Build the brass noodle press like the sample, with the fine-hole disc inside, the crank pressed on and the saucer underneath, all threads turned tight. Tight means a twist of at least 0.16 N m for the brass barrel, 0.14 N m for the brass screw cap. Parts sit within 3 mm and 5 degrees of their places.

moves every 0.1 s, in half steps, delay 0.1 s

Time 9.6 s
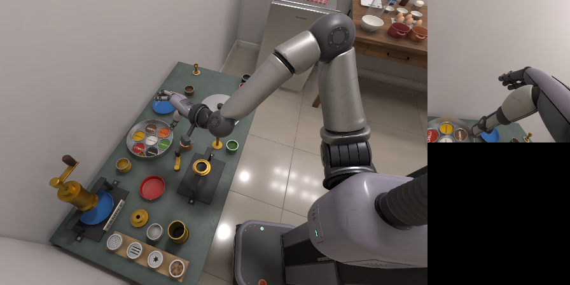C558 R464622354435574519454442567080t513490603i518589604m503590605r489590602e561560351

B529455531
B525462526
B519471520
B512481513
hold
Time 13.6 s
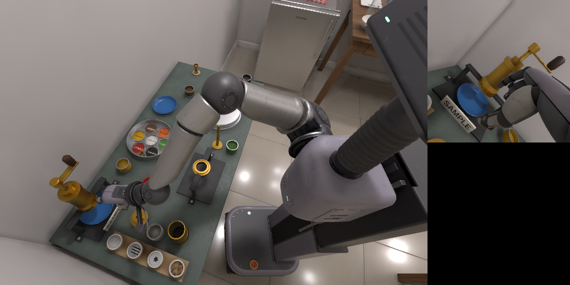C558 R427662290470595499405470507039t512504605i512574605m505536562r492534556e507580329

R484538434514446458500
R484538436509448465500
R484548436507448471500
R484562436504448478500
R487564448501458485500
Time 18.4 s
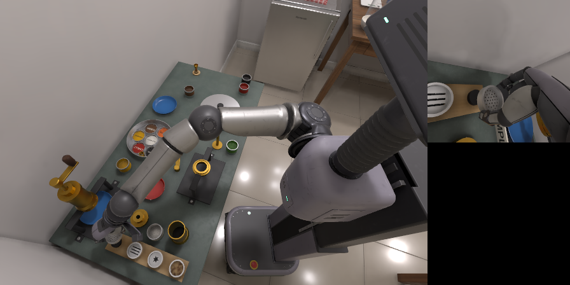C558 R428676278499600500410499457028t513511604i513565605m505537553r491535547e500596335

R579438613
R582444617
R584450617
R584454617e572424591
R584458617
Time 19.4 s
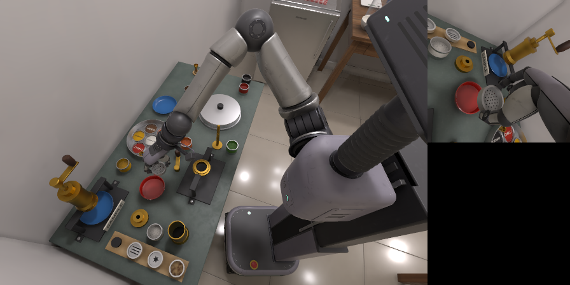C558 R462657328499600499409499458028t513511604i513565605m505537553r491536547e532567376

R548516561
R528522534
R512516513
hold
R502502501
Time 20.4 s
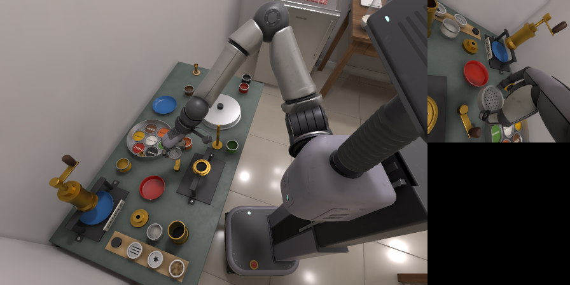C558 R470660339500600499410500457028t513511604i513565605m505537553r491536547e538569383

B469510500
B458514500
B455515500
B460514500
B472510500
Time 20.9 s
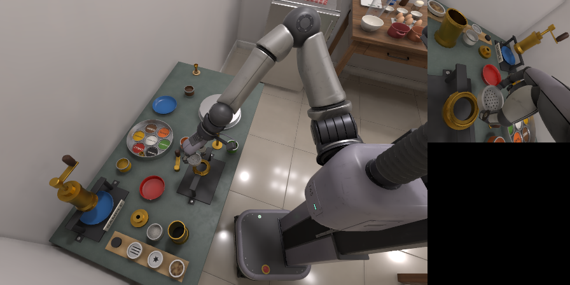C558 R493659332499600500410499457028t513511604i513565605m505537553r491536547e559569376

B488504500
hold
hold
hold
hold
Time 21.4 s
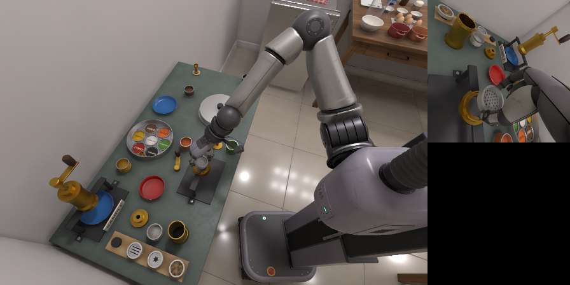C558 R493661332500600499410500457028t513511604i513565605m505537553r491536547e562569375

hold
hold
hold
hold
hold
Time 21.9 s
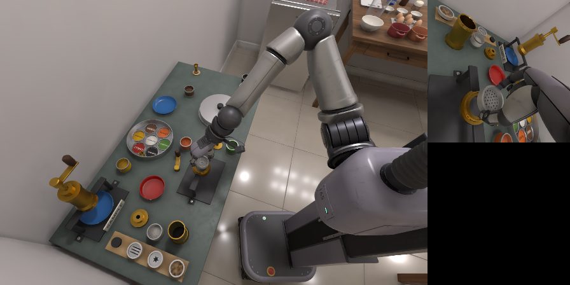C558 R494660331500600500410500457028t513511604i513565605m505537553r491536547e562569375

hold
R501508498
R499520502
R499534504501500503500
R498540506
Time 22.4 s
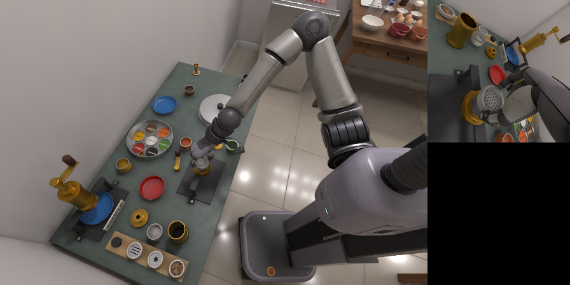C558 R494663331500600500410500457028t513511604i513565605m505537553r491536547e561572377

R499536504
R500526500
R501518498
R501512496
hold
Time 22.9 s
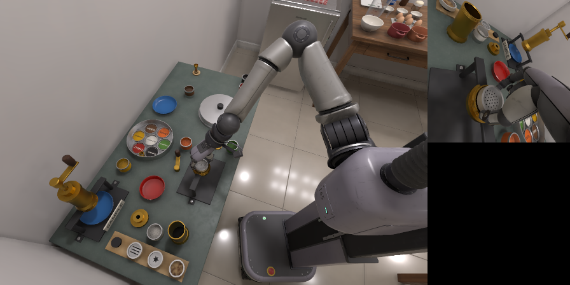C558 R494669332499600500410499457028t513511604i513565605m505537553r491536547e559579381

hold
hold
Rt501507500i500493499
R501500498t500502500i500498500
Rt500499500i500501500
Rt500498500i500502500
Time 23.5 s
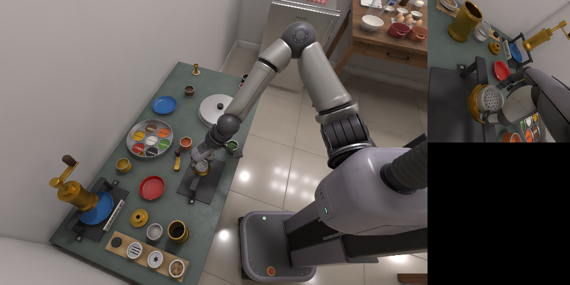C558 R494670332499600500410499457029t513510604i513566605m505537553r491536547e559580381

Rt500497500i500503500
Rt500495500i500504500
Rt500490500i500510500m500499504r500499504
Ri500508500m500499506
Rt500496500m500498506r501499504
Rm500500505r501499505
Rt500502500m500501504
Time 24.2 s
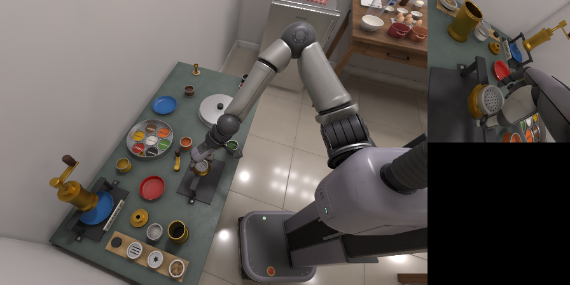C558 R494670332499600500410499457043t512500605i513576605m505536558r491535551e559580382

Rm500501503r500499504
Rr500500502
hold
hold
R501488498
R501474496
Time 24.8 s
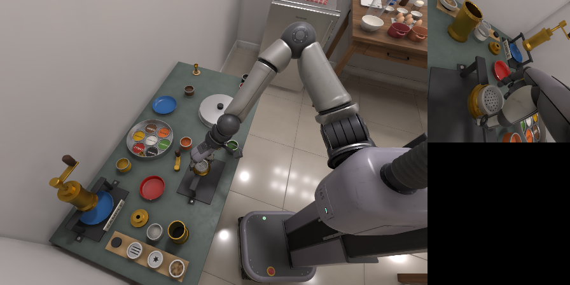C558 R494669332499600500410499457042t512502605i513576605m505537562r492534555e559579381

R500454494
R497442484e514438458
R489438455500498500500
R480446424500496500500
R468462392500492500500
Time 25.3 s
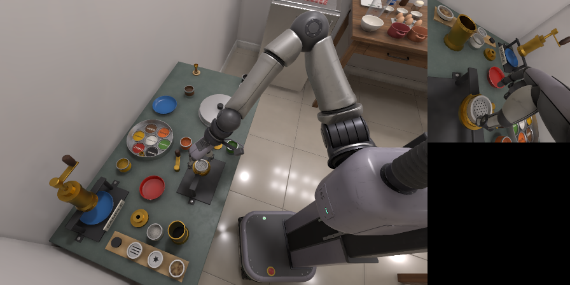C558 R492658326499600500410499457042t512502605i513576605m505537562r492534556e559568372

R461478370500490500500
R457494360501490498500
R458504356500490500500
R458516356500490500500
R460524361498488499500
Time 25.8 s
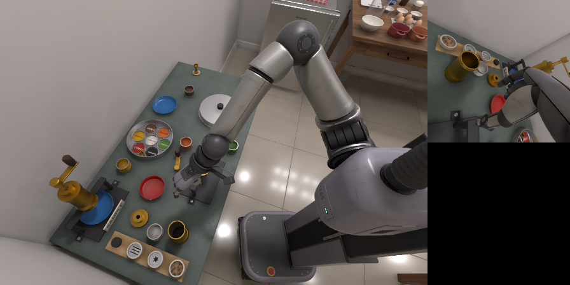C558 R483657298499600501413500450042t512502605i513576605m505537562r492534556e544566351

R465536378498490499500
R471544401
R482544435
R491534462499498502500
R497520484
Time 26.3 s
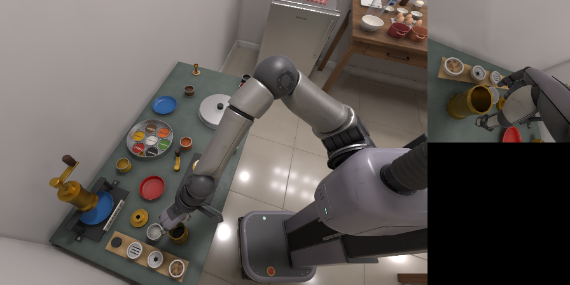C558 R477666278500600500416500446042t512502605i513576605m505537562r492534556e534574335

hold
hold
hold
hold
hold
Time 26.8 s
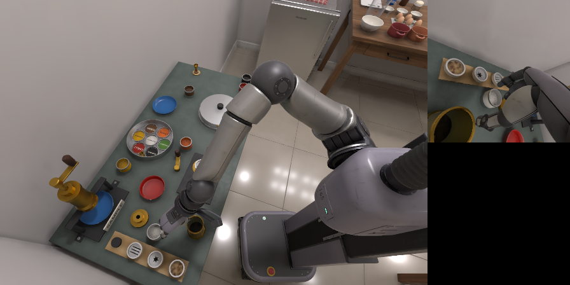C558 R477667278499600500416499446042t512502605i513576605m505537562r492534556e533575334

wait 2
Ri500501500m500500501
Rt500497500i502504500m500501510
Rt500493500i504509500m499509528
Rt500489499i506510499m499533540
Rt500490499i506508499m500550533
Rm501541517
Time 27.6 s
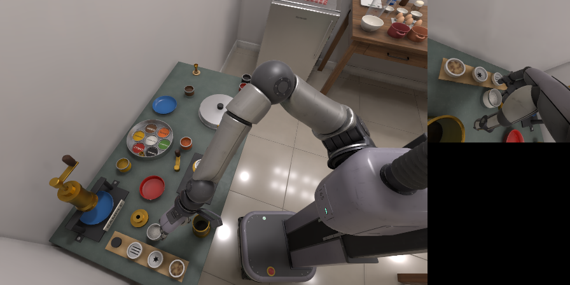C558 R477667278499600500416499446063t512494604i517586605m504552597r492534556e533575334

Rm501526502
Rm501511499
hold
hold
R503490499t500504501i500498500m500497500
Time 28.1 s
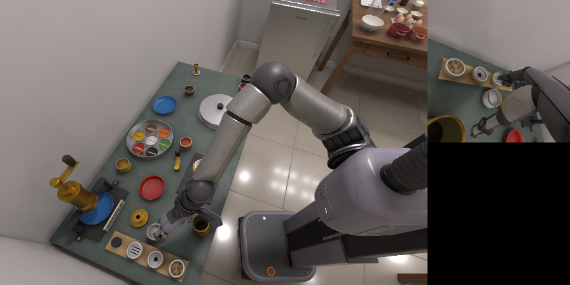C558 R477667278499600500416499446080t512490603i520589604m505589605r492534556e533575335

R504482500t500509501i500490501m500494500
R514472503t500509501i500494501
R527470508i500494500m500494500
R554478516t500501500i500499500m500499500
R574490524501500498500t500505501i500497500m500497500r500500499
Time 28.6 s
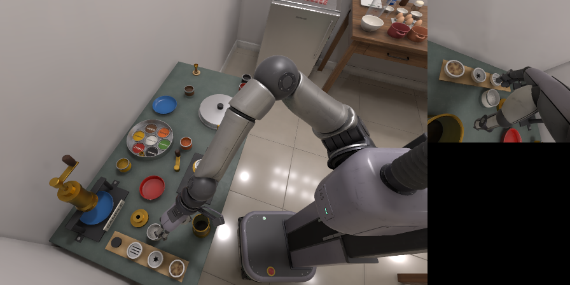C558 R479663279499600500416499446070t512499604i520580605m505582605r492534556e537571337

R583508525t500501500i500499500m500497500r499500500
R577520523
R555526514
R531524508
R515516501r501500500
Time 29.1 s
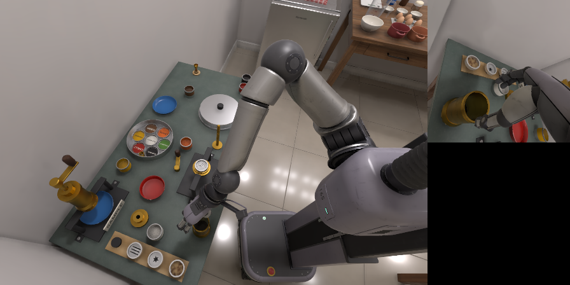C558 R493665283500600500416500446066t513500605i520579605m505579605r491534555e539570345

hold
hold
hold
R503508499
R501518498
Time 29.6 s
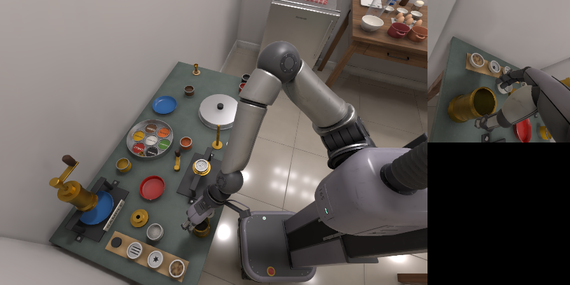C558 R495667284500600500416500446067t513500604i520579605m505579605r492534555e538572347

R501532498
R500540500
R502540501
R502532501
R501518498
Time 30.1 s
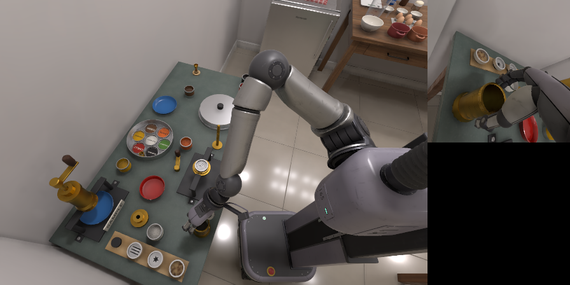C558 R495675284500600500416500446067t513500604i520579605m505579605r492534555e533579348

R501508498
hold
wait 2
Rt500505500i500495500m500495500
hold
Rt500505500m500495500
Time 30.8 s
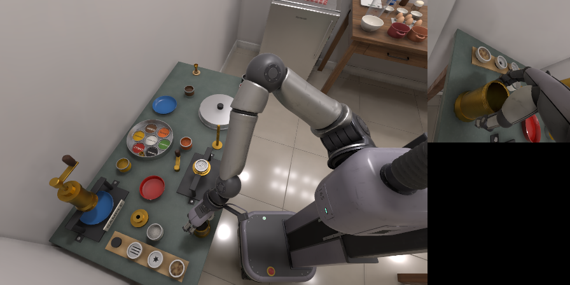C558 R495676284500600500416500446062t513502604i520577605m505577605r492534555e533580348

Rt500505500i500495500m500495500
Rt500505500i500495500m500495500
Rt500505500i500495500m500495500
Rt500505500i500495500m500495500
Rt500501500i500499500m500499500
Rt500509500i500496500m500497500r500500499
Rt501517499i499493500m500493499r500500497
Rt501522497i499490499m500491498
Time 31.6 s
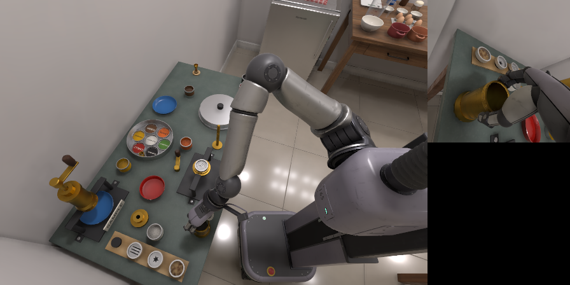C558 R495676284500600500416500446049t512508605i520570605m505570605r492534555e533580348

Rt502520497m500491498
Rt502521497i499489499m500489498r500500498
Rr500500498
Rr500500498
Rm500490498r500500498
hold
Rr500500498
R501498496
R501488496
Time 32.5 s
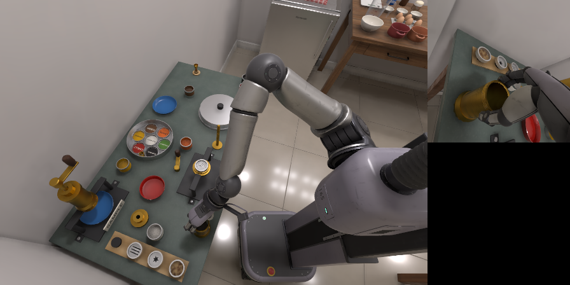C558 R495676284500600500416500446047t512510605i520569605m505569605r492534549e533580348

R501474498r500501499e511484504
R502446501e527458502
R502418507
R503394527
R502384550r499501499e598390490
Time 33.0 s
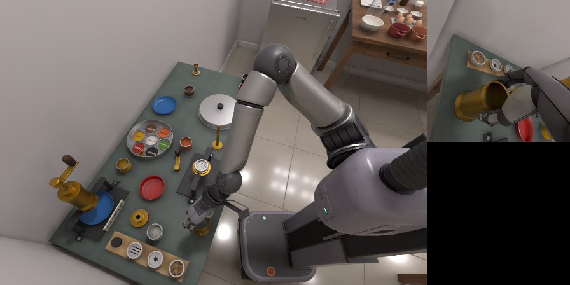C558 R495667285501600500416501446047t513510605i520569605m505569605r492535548e537574348

R499384577e606408519
R497394597499500502500e594458580
R496410614
R498430625
R499450632e565586661
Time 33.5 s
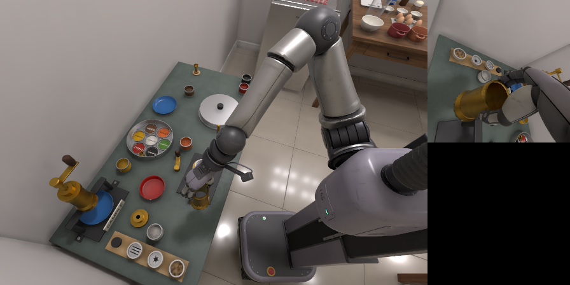C558 R494644306499600500416499446047t513510605i520569605m505569605r491536547e559563365

R499466632e563612650
R500488620e553622625
R500506601e542616593
R500522568e525588559
R499524538e512554530
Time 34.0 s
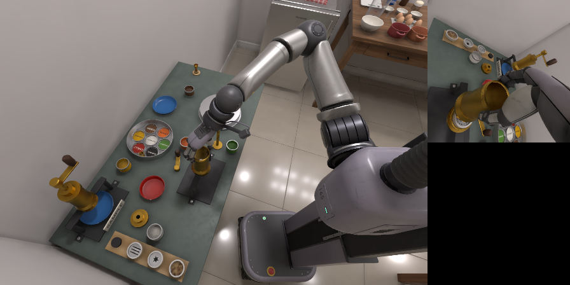C558 R494642330500600499416500446047t513510605i520569605m505569605r491536547e570586390

R501516515e504526512
R501506503
hold
hold
hold
R501502496
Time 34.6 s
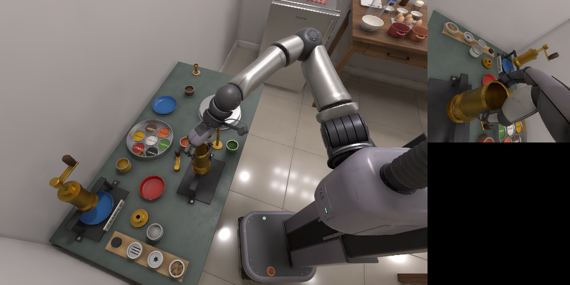C558 R494645333500600500416500446047t513510605i520569605m505569605r491536547e570589392

R501510496501500498500
R501518496
R501520498
R503520499
R503516499
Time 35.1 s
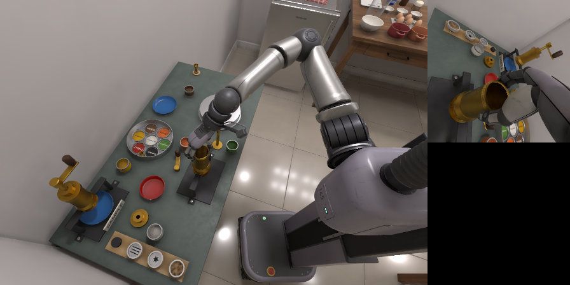C558 R494649333501600500416501446047t513510605i520569605m505569605r491536547e569589391

R503512497
R501508496
R501504496
hold
hold
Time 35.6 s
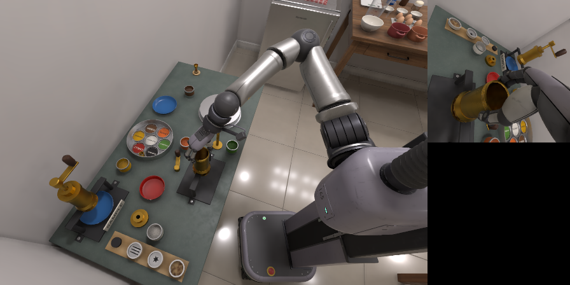C558 R494651332501600500416501446047t513510605i520569606m505569605r491536547e569590391

R503498499500530500500
R503498497500560500500e496476488
R503498497502590501500e483476483
R503498497500608500500
R503498497499622502500
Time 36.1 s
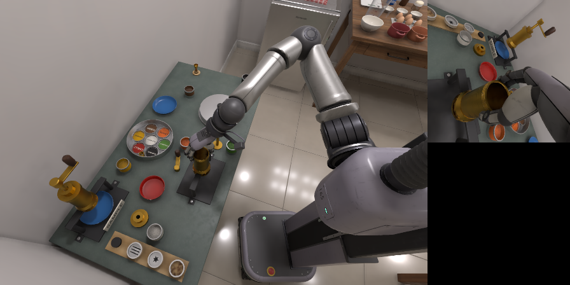C558 R494651332502600500401502487047t512510605i520570606m505570605r491536547e566585389

R503498497499632502500
R503498497502638501500
R501498496502640501500
R502498494502640501500
R502498494502638501500
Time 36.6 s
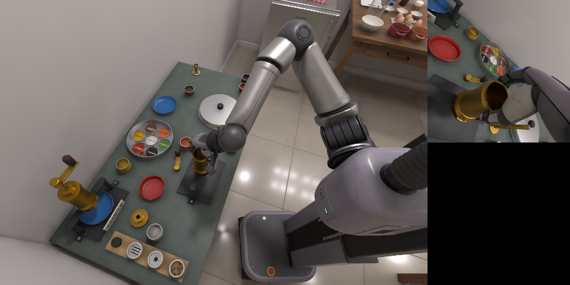C558 R494651332501600499436501577047t513510605i520570606m505570605r491536547e550573369

R501498496500638500500
R502498494500638500500
R501498496500638500500
R501498496500638500500
R501498496500638500500
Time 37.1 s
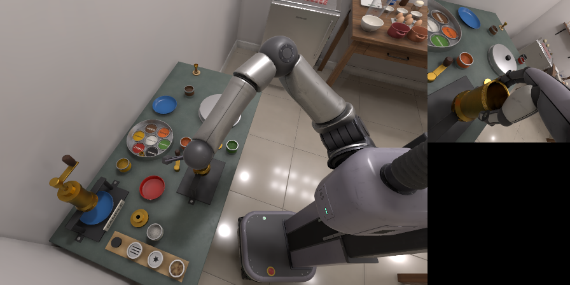C558 R494651332500600499533501595047t513510605i520570606m505570605r491536547e538576354

R501498496500638500500
R501498496500638500500
R501498496500638500500
R501498496500638500500
R501498496500638500500
